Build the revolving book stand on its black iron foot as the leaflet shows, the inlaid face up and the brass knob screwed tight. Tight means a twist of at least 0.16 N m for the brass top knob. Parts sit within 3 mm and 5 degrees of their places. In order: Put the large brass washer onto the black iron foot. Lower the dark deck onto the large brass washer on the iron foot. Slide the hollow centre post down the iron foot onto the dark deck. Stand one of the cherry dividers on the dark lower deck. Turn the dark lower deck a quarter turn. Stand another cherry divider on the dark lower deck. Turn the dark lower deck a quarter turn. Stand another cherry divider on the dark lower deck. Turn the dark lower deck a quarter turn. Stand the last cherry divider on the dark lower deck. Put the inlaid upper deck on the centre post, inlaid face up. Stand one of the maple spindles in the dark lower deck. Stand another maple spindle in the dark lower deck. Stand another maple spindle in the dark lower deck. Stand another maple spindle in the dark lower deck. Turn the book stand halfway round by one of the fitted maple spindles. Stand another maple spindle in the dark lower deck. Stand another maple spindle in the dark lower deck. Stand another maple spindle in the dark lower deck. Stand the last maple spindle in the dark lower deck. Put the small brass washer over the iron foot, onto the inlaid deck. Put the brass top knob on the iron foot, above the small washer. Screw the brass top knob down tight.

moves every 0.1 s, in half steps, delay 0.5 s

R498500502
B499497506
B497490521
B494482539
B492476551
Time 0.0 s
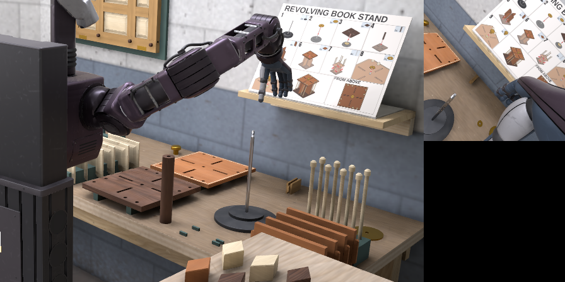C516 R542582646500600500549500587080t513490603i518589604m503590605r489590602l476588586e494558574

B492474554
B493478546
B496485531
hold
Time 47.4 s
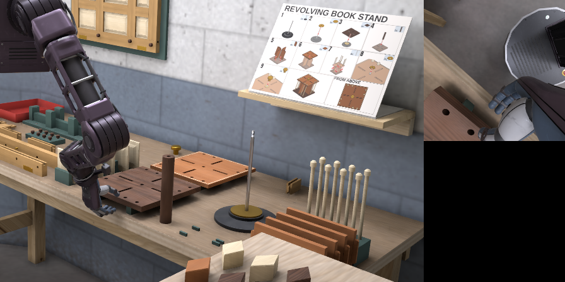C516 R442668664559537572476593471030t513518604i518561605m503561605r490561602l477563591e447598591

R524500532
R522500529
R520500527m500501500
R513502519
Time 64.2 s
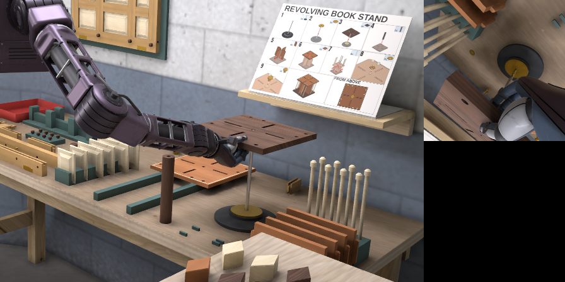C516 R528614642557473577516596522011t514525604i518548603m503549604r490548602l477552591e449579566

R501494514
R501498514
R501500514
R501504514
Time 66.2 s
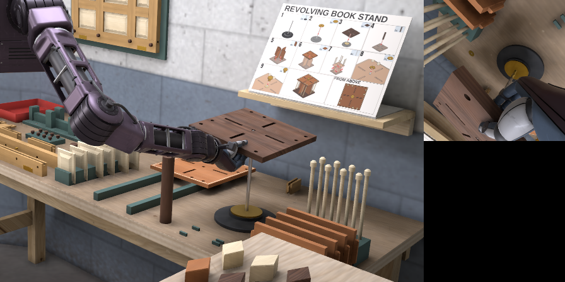C516 R528616641558472577517596523010t516524604i517548603m503547603r490545602l477552591e447583568

R500496506
Ri498488495m499489495r501495498
hold
hold
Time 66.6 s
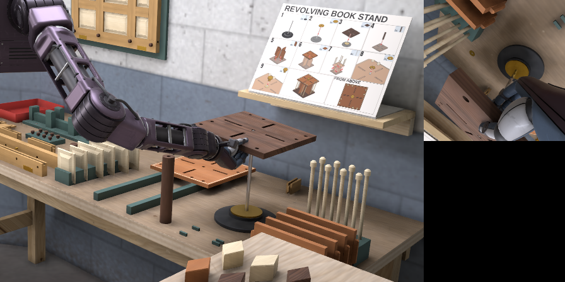C516 R529615641558472577517596522011t515524605i518547603m503547603r490546602l477552591e447582567

hold
R498490506
R498484506t503529489m500489494
R500480506
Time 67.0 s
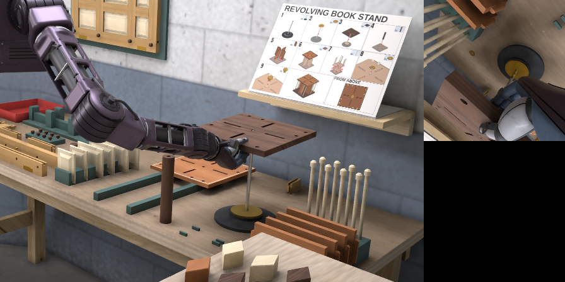C516 R529615641557472577517596522011t514524605i518547603m504547603r490546602l477552591e447582567

R498480506
R498482506m502487493
hold
hold
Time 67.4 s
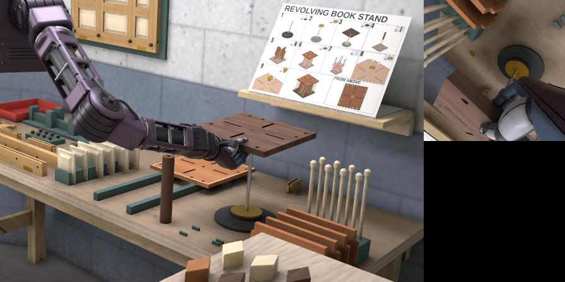C516 R529615641558472577517596522011t514524605i518547603m503548603r490547602l477552591e447581567

hold
Rt503528489i499487494m504486492
hold
R498494502
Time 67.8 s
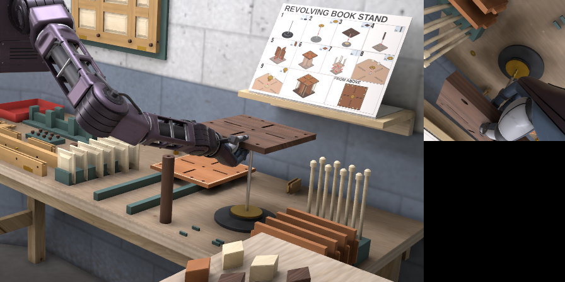C516 R529613641558473577517596521011t514524605i518547603m500548604r489546602l477552591e449578565

R500496502m499488494
R500496502506500498500
hold
hold
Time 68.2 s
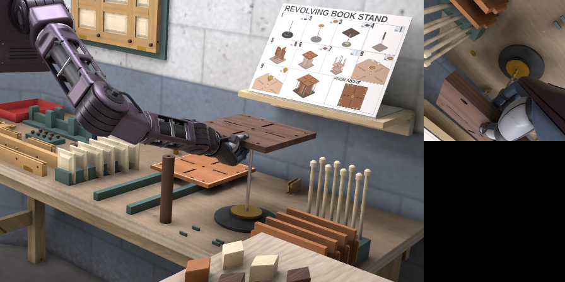C516 R529613641557473577517596521011t514524605i517547603m506548603r490547602l477552591e449578565

hold
R496494504506500500500t505528490
hold
R494496504
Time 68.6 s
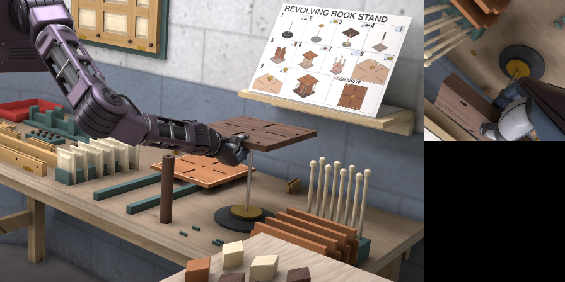C516 R529613641557472577517596522011t514524605i517547603m506549604r490548602l477552591e448580566

hold
R494498506
R496500506
R496502504
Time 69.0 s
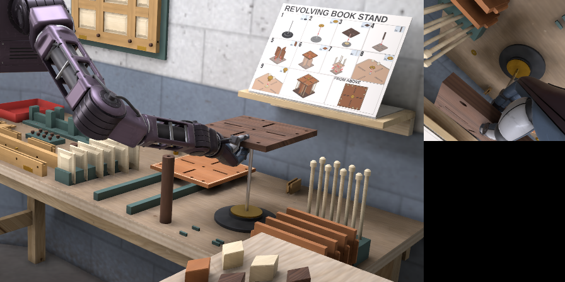C516 R529613641557472577517596523011t514524605i517547603m506549604r490548602l477552591e447581566

R498502504
R496502504t505528489m498487493
R496504504
R496508504
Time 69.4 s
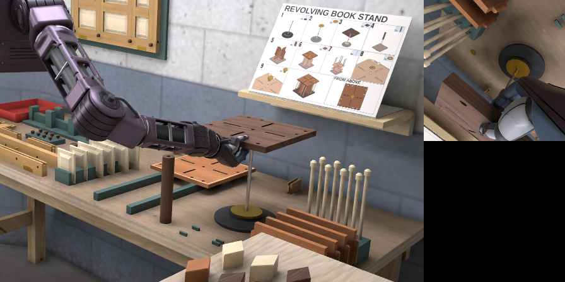C516 R529614641557472577517596523011t514524605i517547603m506549604r490548602l477552591e447581566

R496508504
R496506504
hold
hold
